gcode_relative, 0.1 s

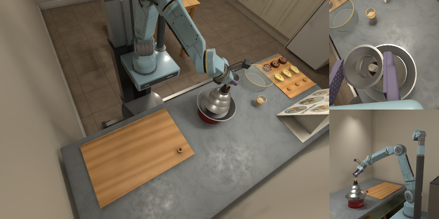R 588 163 308, 35 74 -58, 90 -43 0, 56. Base. Camera 817 -353 831, -41 31 -86, 50 86 8

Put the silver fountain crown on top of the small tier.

G91 G1 X0.2 Y0.3 Z-1.7 A0.0 B0.0 C0.0 S46.5
